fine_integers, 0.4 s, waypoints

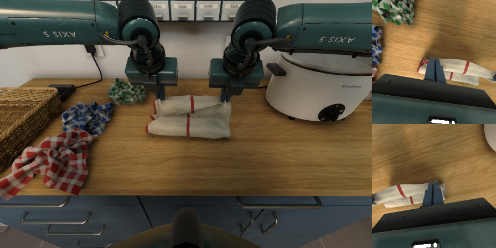R 495 -110 1019, 44 -2 -90, -5 -100 0, 2. L 505 74 1019, 43 -2 -90, -4 -100 0, 2. Base. Head 0 42. Camera 113 0 1259, 74 0 -67, 0 -100 0
49450,-10984,101874,30529,-746,7068,156,50536,7441,101871,30525,-655,6945,168,0,0,0,14,7330

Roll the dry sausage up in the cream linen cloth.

45007,-10974,100737,30014,-728,8933,0,45901,7334,100765,30044,-729,8848,0,-77,-77,1,14,7332
